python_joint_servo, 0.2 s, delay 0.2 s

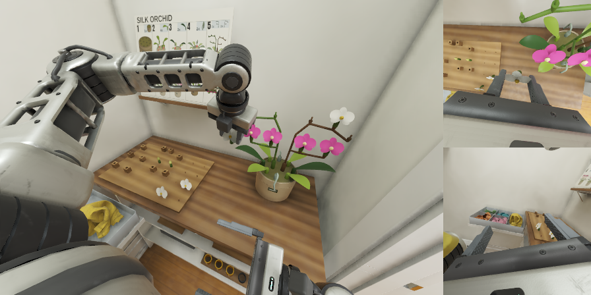R joints 31 31 -76 121 115 -24 80, 201 125 179, -24 97 2, 89 21 42, 110. L joints 115 52 -98 118 83 -95 65, 446 236 297, 38 22 -90, 6 -98 -21, 46. Torso joints 481. Base. Head 33 35. Camera 114 49 521, 68 45 -57, 55 -83 0
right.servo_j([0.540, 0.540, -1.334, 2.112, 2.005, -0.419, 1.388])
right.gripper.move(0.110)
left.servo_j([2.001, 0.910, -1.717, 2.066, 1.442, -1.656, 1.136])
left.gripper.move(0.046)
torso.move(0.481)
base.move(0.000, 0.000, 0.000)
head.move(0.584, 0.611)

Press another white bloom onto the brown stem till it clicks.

right.servo_j([0.537, 0.540, -1.333, 2.109, 2.007, -0.421, 1.384])
left.servo_j([2.057, 0.591, -1.657, 1.766, 1.569, -1.726, 1.136])
left.gripper.move(0.036)
torso.move(0.482)
